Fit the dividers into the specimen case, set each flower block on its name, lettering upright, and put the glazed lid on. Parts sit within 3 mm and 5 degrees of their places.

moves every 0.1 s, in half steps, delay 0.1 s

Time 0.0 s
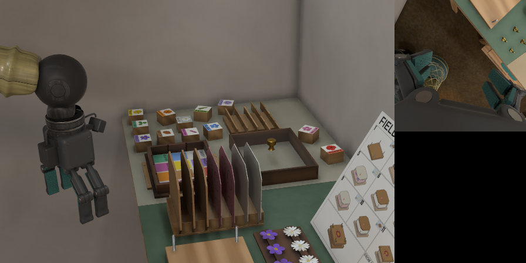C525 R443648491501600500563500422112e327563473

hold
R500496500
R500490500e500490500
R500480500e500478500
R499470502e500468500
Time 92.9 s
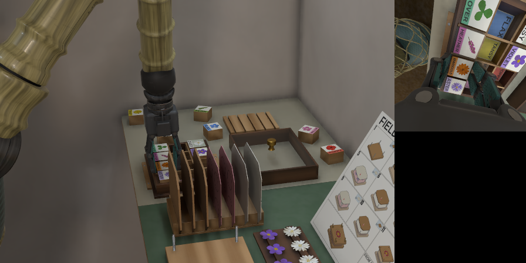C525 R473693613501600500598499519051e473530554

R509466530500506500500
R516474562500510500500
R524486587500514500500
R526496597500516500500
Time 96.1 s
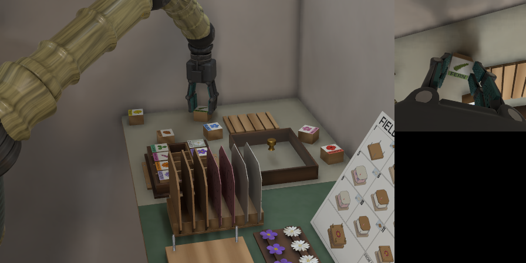C525 R497695706500600500595500468051e472579605

R498500499500500500487
hold
hold
R500498500
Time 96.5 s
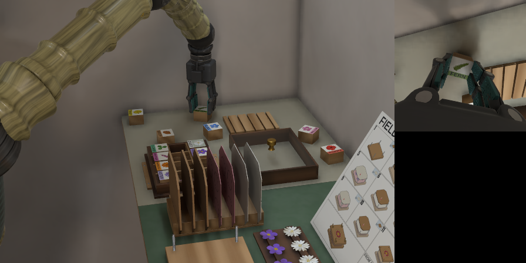C525 R497695706500600500595500468045e472579604

R500496500500500500490
R500482500500502500490
R499464494
R499444479500506500500
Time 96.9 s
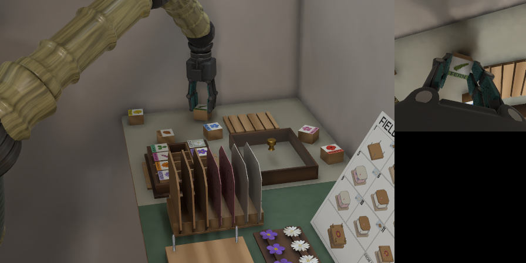C525 R497692706500600500595500467045e471576603

R501438462500512500500
R503448437500518500500
R502468416500524500500e509428442
R501484402499530502500
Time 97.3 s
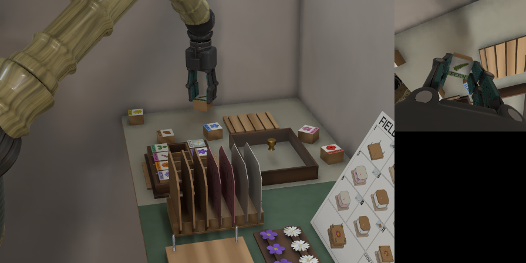C525 R498681693501600501589500455045e472561593

R502494398499532502500
R502500395499532502500
R502500395497532500500
R502500395497532500500
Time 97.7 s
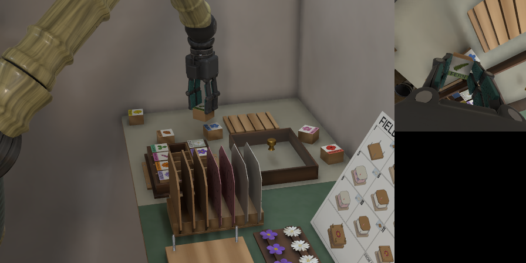C525 R499681670500600501576500435045e471547581

R502498395497530500500
R502498395500530500500
R502498395500532500500e494456448
R502500395497532500500
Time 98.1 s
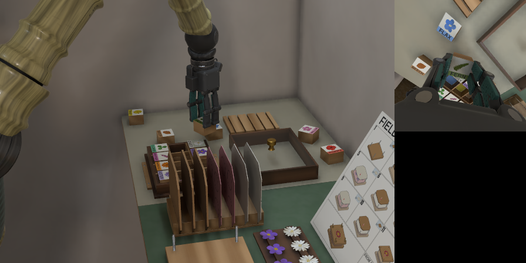C525 R499681647500600501558501419045e469536570

R503500396497532500500
R503500396497532500500
R503498396499532502500
R502498400500530500500
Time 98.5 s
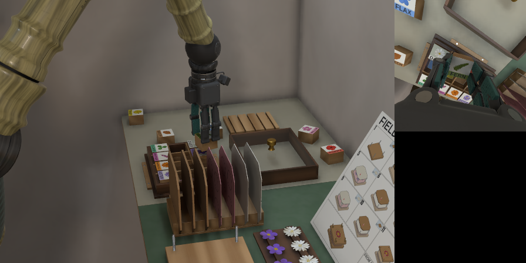C525 R500681624500600500537500407045e467528559

R501500408498528499500
R500504425497522500500
R501510446497516500500
R501516470
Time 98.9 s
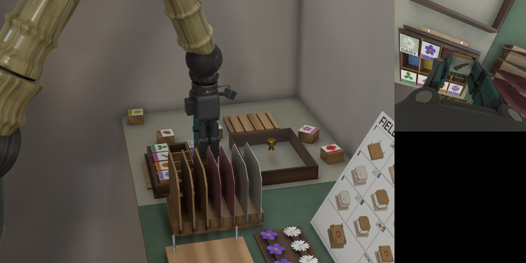C525 R501682607500600500520500402045e465523553

R500516487500504500500
R500512497500502500500
R499506502
R499502502
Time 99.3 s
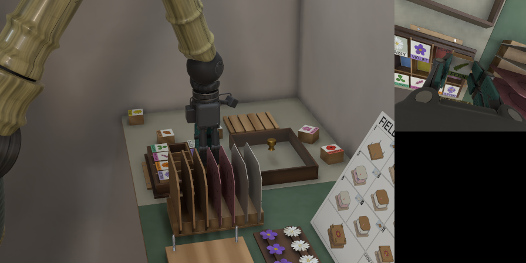C525 R501685605500600500519500402045e466525554

hold
hold
R498504499
R497510500
R497514500e512510502
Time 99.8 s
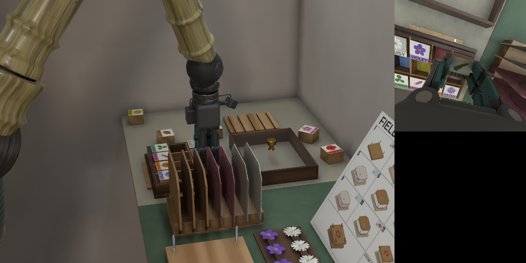C525 R501686605500600500519500402045e466525555

R497516500499500502500e513512503
R498522499
R500528500
R500528500
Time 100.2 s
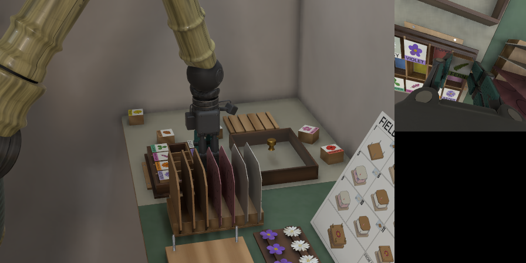C525 R500691605499600499519500402045e469528557

R500522500501500498510
R498512499500500500506
R498502499500500500500
R499500502
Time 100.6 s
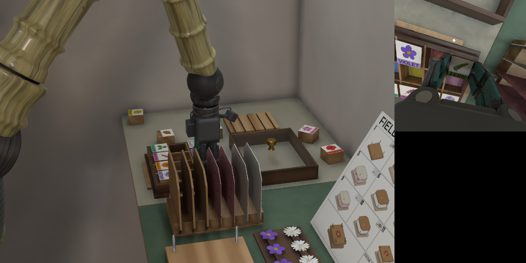C525 R500694605499600500519500402051e470530559

R502498501
R503482503
R510466503
R531458510500498500500
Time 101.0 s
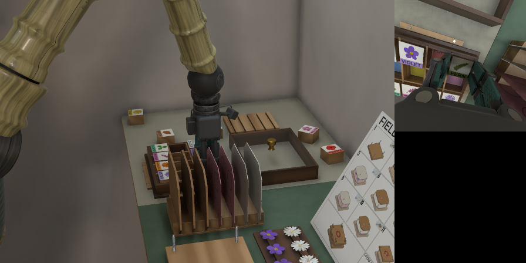C525 R502690606499600500519500402051e469528557

R557460519500496500500
R584476528500494500500
R597492531500494500500
R600500533500496500500e555542493
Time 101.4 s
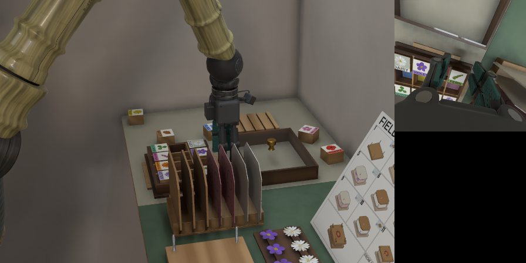C525 R518685611499600500523500403051e476531553

R600500533501496498500
R599500531501494498500
R599500531500494497500
R598500532500494497500
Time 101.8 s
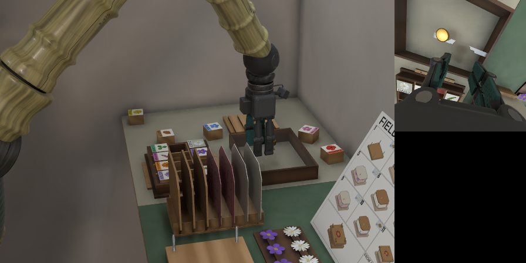C525 R540684618499600500526500404051e487542553

R598500532501494498500
R600500533501494498500
R600502533501496498500e544566510
R598502532501496498500e542570512
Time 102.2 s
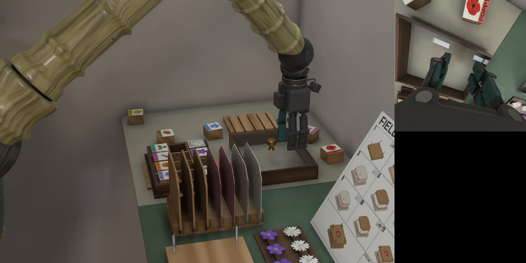C525 R562684625499600500530500405051e496555555

R595502532501494498500e537570518
R584510528e532570521
R565522522500496497500e526566522
R538528513
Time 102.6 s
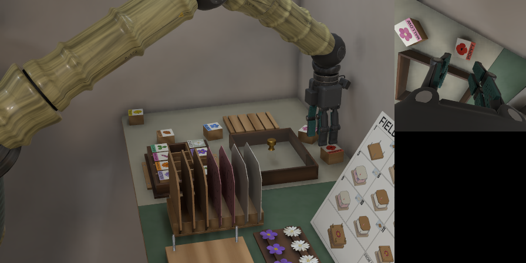C525 R580687631499600500533500406051e504571559

R515526507
R502518504
R497510503
R499504502
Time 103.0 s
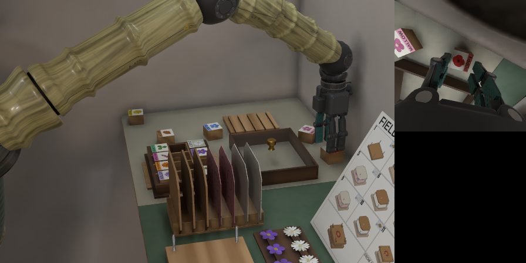C525 R582691632500600500534500406051e505575561

hold
hold
R497498500
R497500500
R497508500
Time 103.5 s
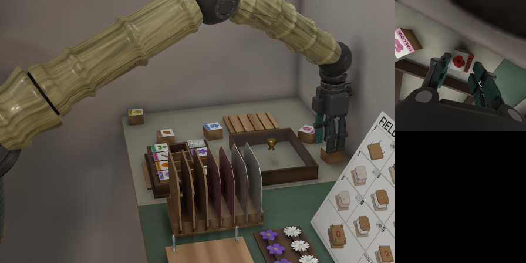C525 R582691632500600500534500406051e505575561

R496514499500498500500
R496516499
R498512499500500500487
hold
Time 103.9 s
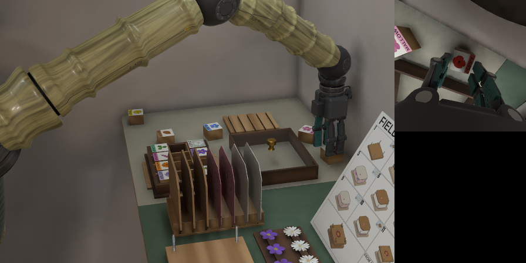C525 R582694632500600500535500406051e506576561

hold
hold
R499496502500500500490
R499482502500500500490
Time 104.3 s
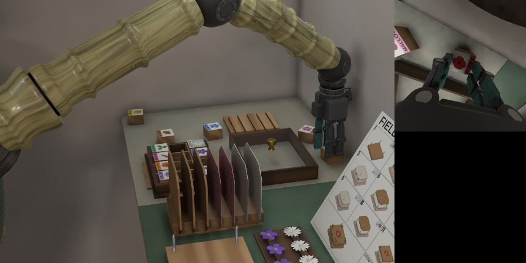C525 R582695632500600500534500406045e506577561

R497462500
R490440500500504500500
R478428498500512500500
R454434496500526500500
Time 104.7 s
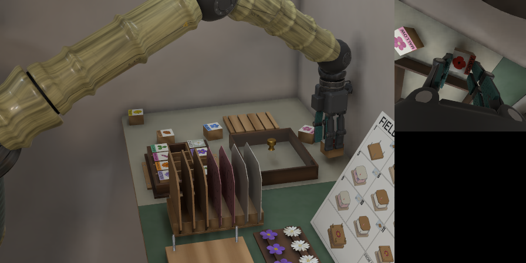C525 R580686632500600500532500405045e502568560

R431448492500540500500
R410468490499552502500
R398486488499560502500
R394498487497564500500e432430522
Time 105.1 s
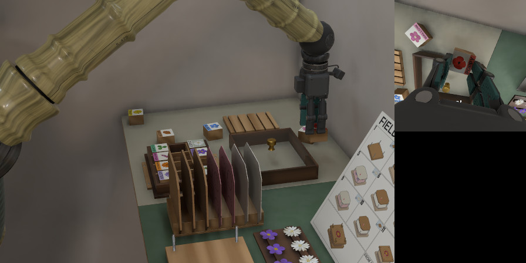C525 R564677630500600500500500400045e490551561

R394500487499564502500e429436526
R392500486499564502500e422440531
R391498487499564502500
R392498489499562502500
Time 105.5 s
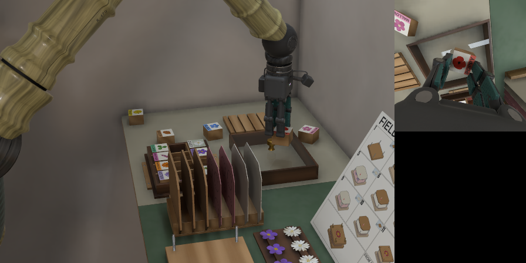C525 R541677626500600500453500412045e473537567

R392498489500562500500
R394500487500564500500
R392500486499564502500
R397502487499560502500
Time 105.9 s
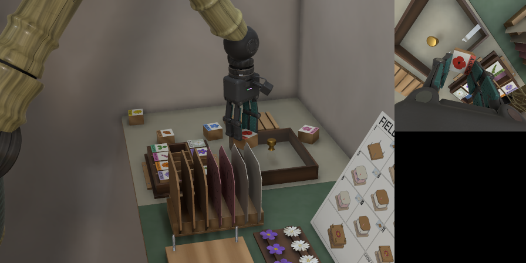C525 R518677623501600501417501444045e453528575

R404506490499556502500
R427520491499542502500
R455532494499526502500
R480534499499514502500
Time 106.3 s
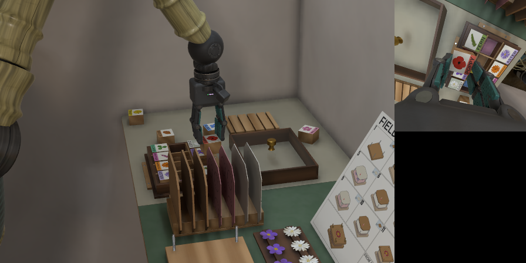C525 R499680621501600500403501477045e440527582

R493524499e512510505
R497512500e514504496
R498506499e508502499
Re502502501
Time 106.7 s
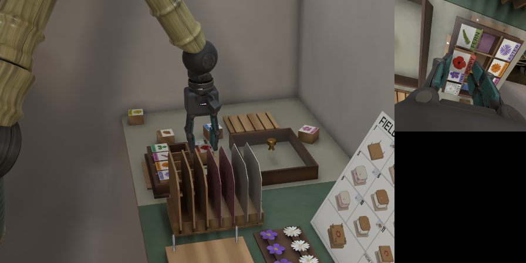C525 R498685621500600499402500482045e442528583

hold
hold
hold
R499504502503500500500
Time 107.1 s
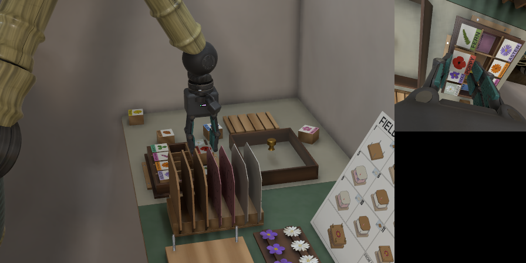C525 R498685621500600499402500481045e442529583

R499510502506500499500
R497514500
R500516500
R500524500
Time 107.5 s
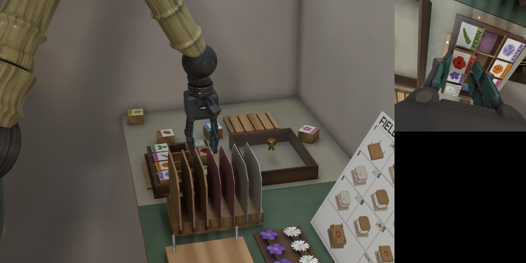C525 R498687621500600502402500481045e445529583

R500528500
R500524500
R500516500500500500510
R500510500500500500506
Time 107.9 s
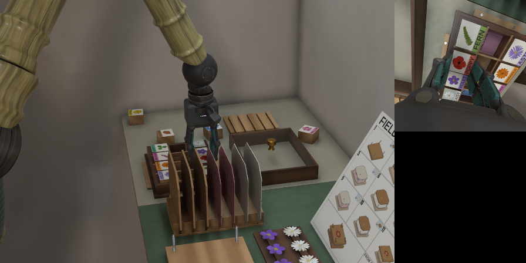C525 R498692621500600502402500481045e448532584

hold
hold
R498494499
R497478500
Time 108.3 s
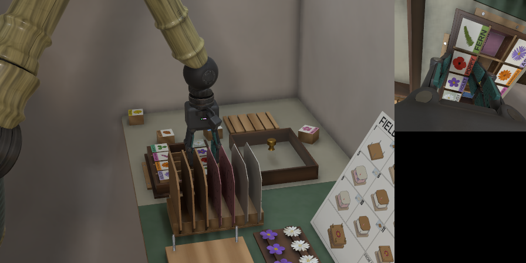C525 R498694621500600502402500481051e448533585

R501464506500494500500
R504466532500470500500
R508476559500446500500
R513490576498432499500
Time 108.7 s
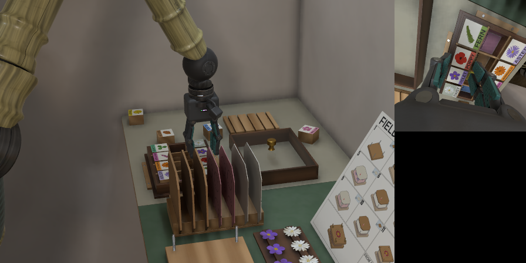C525 R498687625500600502406500466051e447531583

R512498583500424497500
R509500583501422498500
R512498583500422500500
R513500581500424500500e549534504
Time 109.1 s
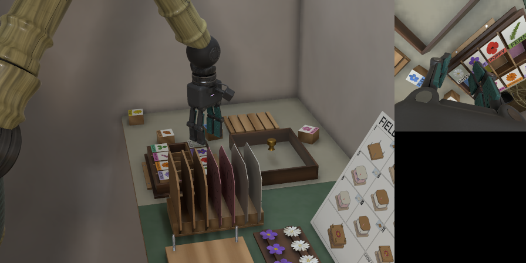C525 R501686643500600501439501421051e453537585

R512500583500424500500
R512498583501422498500
R510500581501424498500
R510504576500430500500
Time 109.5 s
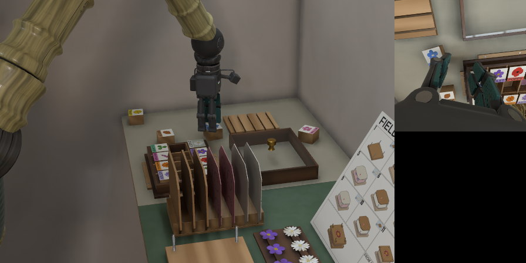C525 R503686661500600500494500400051e463545588

R509510565500440500500
R507520542502460501500
R502528520502480501500
R499524507
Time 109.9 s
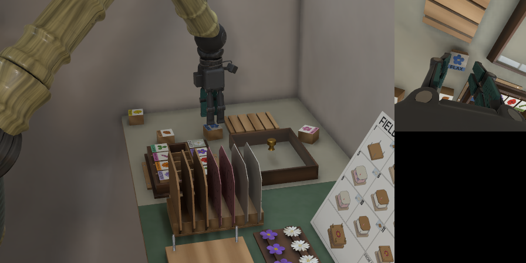C525 R505689673500600499531499405051e469554591

R499512502
R500504500501500498500
hold
hold
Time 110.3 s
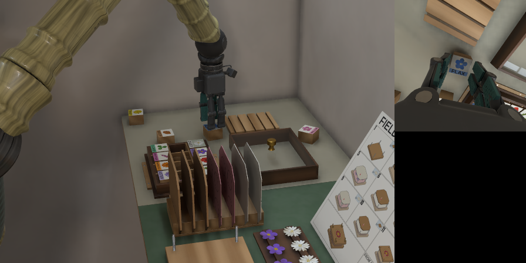C525 R505692674500600500533500406051e469555591

hold
R498506499
R498514499
R498516499
R500512500
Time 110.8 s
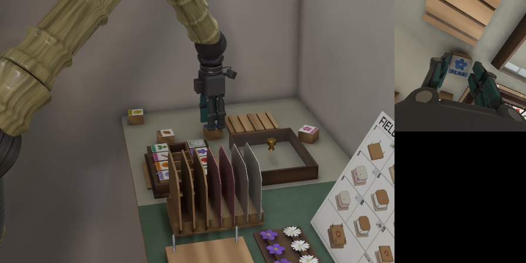C525 R505694674500600500533500406051e469556592

R500506500
hold
R500498500500500500487
hold
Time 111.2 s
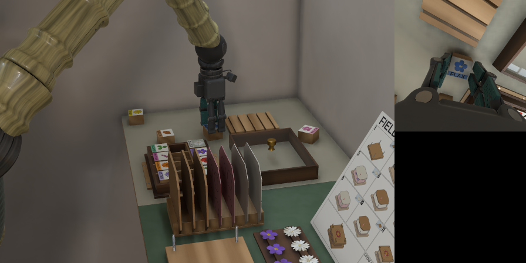C525 R505695673500600500533500406051e469557592

hold
hold
R497498500500500500490
R498482499500500500490e502490491
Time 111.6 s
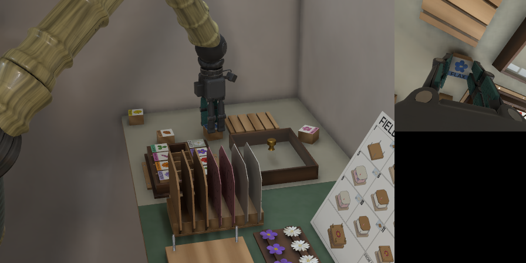C525 R505695673500600500533500406045e469557592

R495464496e498478483
R489448485500502500500e489462475
R479442472500504500500
R464448452500506500500
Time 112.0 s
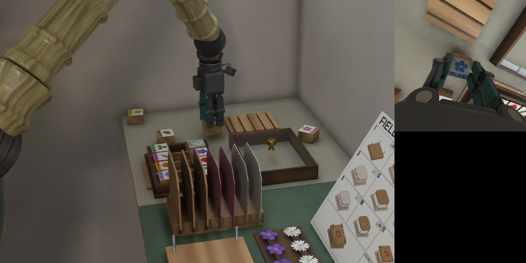C525 R503687671500600500532500405045e467548587

R450466435499508502500
R443484424499510502500
R441496420499512502500
R443500421499510502500e469454469
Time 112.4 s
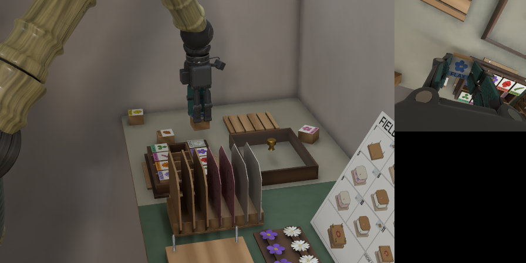C525 R493681657500600501526500403045e459535579

R446502427497508500500e473460473
R458506441498508499500
R469512459500506500500
R482516477
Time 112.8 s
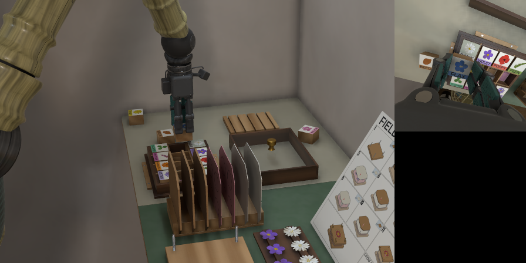C525 R483682642501600500519500402045e454529575

R494516492
R498512499
R500506500
R500502500
